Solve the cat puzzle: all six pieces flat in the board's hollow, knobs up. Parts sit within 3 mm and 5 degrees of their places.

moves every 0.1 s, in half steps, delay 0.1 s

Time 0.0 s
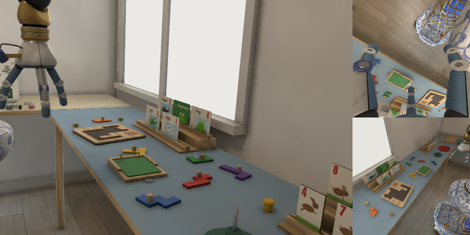C513 R417538438500600500444499583142t500418647i571541647m429541647e349434453

hold
B502499500
B508498500
B517496500
B525494500
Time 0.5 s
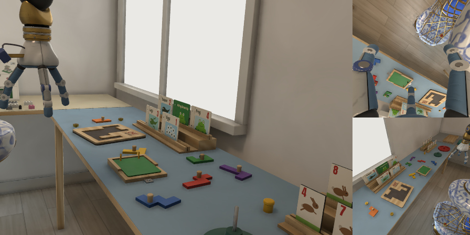C513 R419538438500600501444499583142t500418647i571541647m429541647e350434453

B531492500
B536490500
B541489500
B545488500
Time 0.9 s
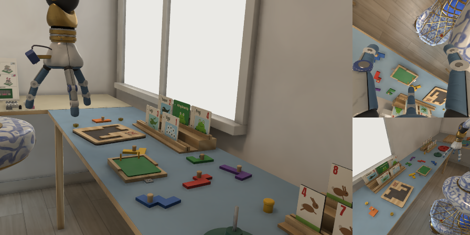C513 R434538443500600501444499583142t500418647i571541647m429541647e363434458

B547488500
B547488500
B545488500
B542489500
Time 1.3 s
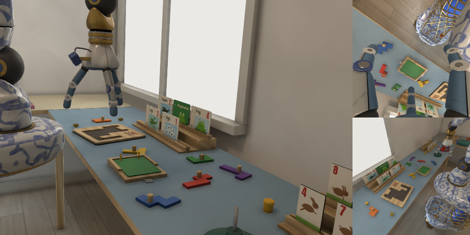C513 R454538450500600500444499583142t500418647i571541647m429541647e383434465

B537490500
B532492500
B526493500
B519495500
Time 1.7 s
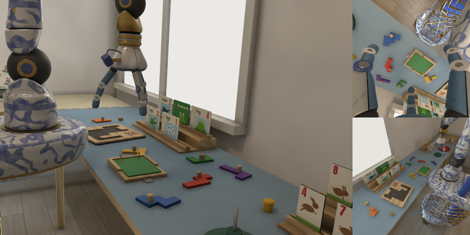C513 R470538456500600500444499583142t500418647i571541647m429541647e400434471

B511497500
hold
hold
R500510496500504500500t500502500i499499500m501499500
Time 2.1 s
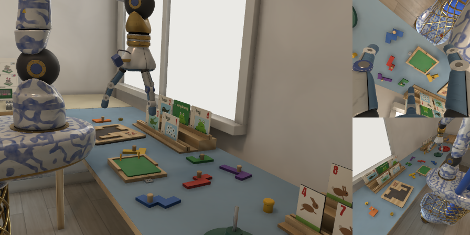C513 R473538457500600500444499583142t500418647i571541647m429541647e405434472

R504524492500510500500t500507500i494497500m506497500
R511542485500522500500t500512500i490494500m510494500
R514556475500534500500t500511500i490495500m510495500
R518566467500542500500t500508499i491495499m509495499
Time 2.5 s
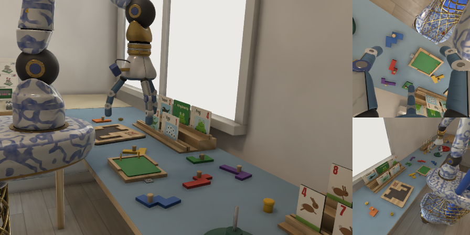C513 R475545455499600501455499589128t500428647i562536647m438536647e411434474

R520572465498548498500t500506500i491495500m509495500
R520576463498550498500t500505500i491494500m509494500
R520576463498550498500t500506500i490494500m510494500
R522570461498550498500t500507500i490494500m510494500
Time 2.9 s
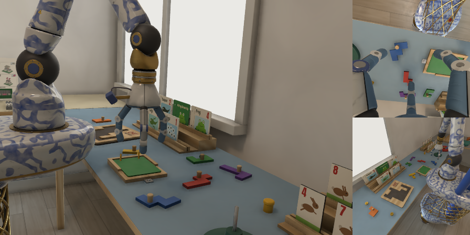C513 R479561447499600501490499599105t500437647i551529647m449529647e430439476

R522566463500550498500t500508500i490494500m510494500
R520558463500550498500t500508500i490494500m510494500
R518550465498548500500t500508500i490494500m510494500
R516540473498538498500t500508500i489494500m511494500
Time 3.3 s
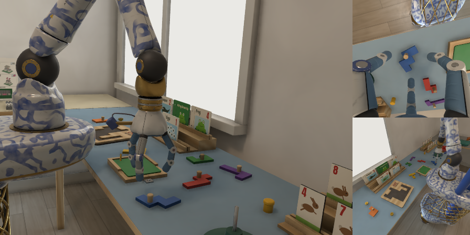C513 R484576439500600501528500596079t500446647i539522647m461522647e448447474

R511530481500526498500t500509500i489494500m511494500
R505520490t500512500i489494500m511494500
R502514498500504500500t500512500i489494500m511494500
R500508500t500512500i494496500m506496500
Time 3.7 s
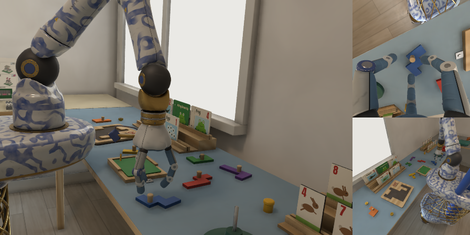C513 R486582435500600501544500590051t500459647i526515647m474515647e455453471

R500502500t500512500i495497500m505497500
Rt500512500i496498500m504498500
Rt500503499i495497498m505497498
R500500500t500510496i485491493m515491493
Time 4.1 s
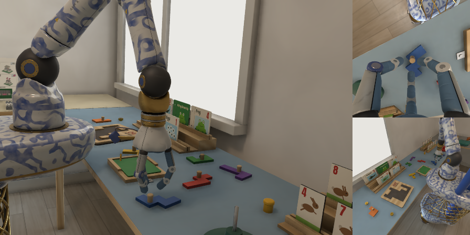C513 R486583435500600501544500590031t500474647i519511647m481511647e456454471

Rt500504500i500499500m501500500
Rt500506499i494497498m506497498
Rt500497502i507504503m493504503
R500502500t500499501
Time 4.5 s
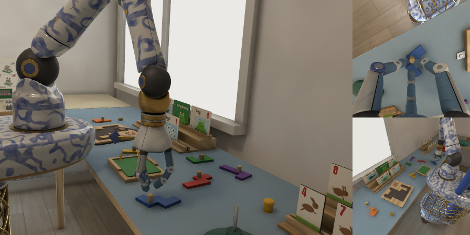C513 R486583435500600501544500590016t500480645i513507644m488507644e456454471

R500514502
R502528504
R502534504498500500500
R502532504e520520495
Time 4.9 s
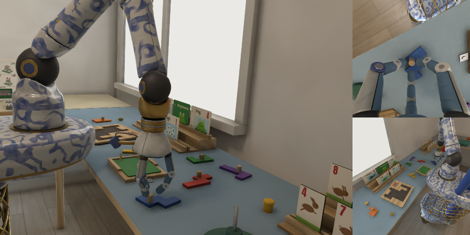C513 R487587436500600500544500590026t500478646i518510646m482510646e458455470

R500522502e514514497
R502510500e506506496
Re502502498
hold
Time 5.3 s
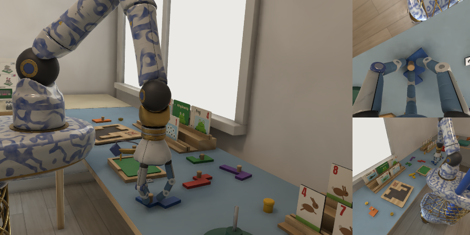C513 R487591436500600500544500590026t500478646i518510646m482511646e461458469

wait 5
Rt500505500i496498500m504498500
hold
Rt500505500i496498500m504498500
Rt500505500i496498500m504497500
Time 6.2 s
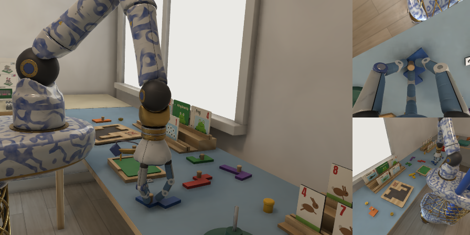C513 R487591436500600500544500590019t500483646i515509647m485509647e461458469

Rt500505500i496498500m504497500
Rt500505500i496498500m504497500
Rt500501500i499499500m501500500
Rt500504497i493496496m507496496
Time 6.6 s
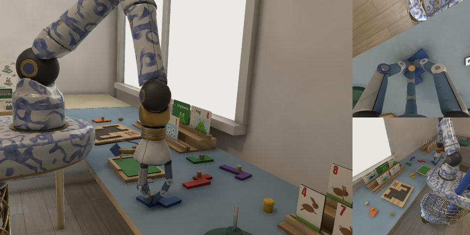C513 R487591436500600500544500590012t500487647i513508647m488507647e461458469

Rt500509495i487492492m513493492
Rt500512493i483490489m516491489
R500492500i484491490m515492490
R500482500m515492491
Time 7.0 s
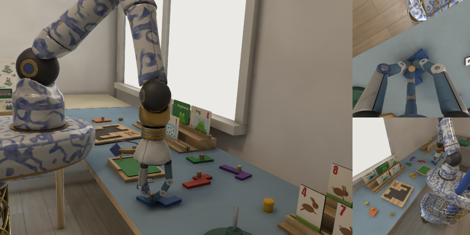C513 R487591436500600500544500590008t500489645i511506646m489506645e461458469

R499466512500502500500
R498452534500508500500
R494444564500518500500
R492444596500526500500
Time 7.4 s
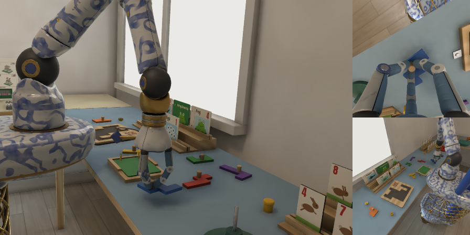C513 R486582441500600500549500587008t500489645i511507646m489506645e456454474

R489454616500530500500
R487468623500532500500e443474579
R487482625502534500500e450486573
R484494627502534500500
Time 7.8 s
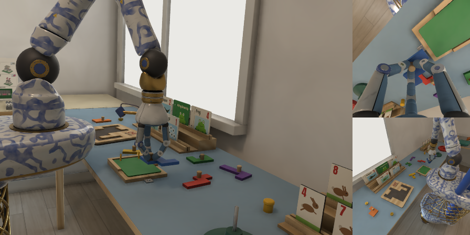C513 R483573466500600499567501574008t500489645i511507646m489506645e443446490

R481500625502534500500
R479500625502534500500
R477500623502532500500
R473500621502532500500
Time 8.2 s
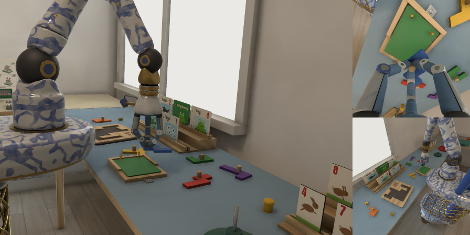C513 R478573494500600499584501554008t500489645i511507646m489506645e433445504

R469500622502534500500e451508555
R465500622502534500500e447510555
R461500618504534500500e447512549
R459500616504534498500
